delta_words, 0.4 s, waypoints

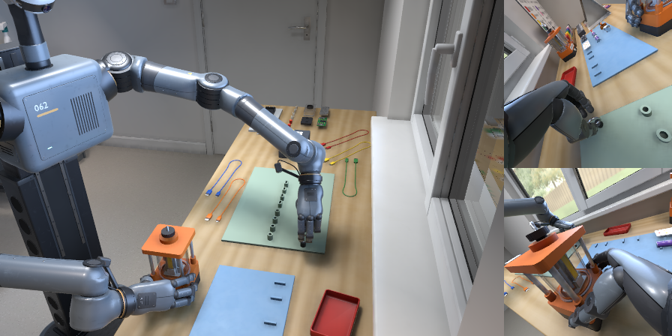R -219 738 760, 11 50 86, 99 0 -12, 92, tips 17 -10 122, 28 98 125, 6 100 125, -17 98 122. L 122 741 933, 0 100 1, 4 -1 100, 20, tips 17 -29 123, 25 -65 125, 6 -65 125, -13 -40 67. Base. Camera 797, -2 49 87, 100 3 0

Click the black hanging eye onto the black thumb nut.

R down 1 tipaway 0 close 15t499522503i506485502m498492500r494496501 L down 10 open 1t500500500i500500500m500500500r500500500 B500500500
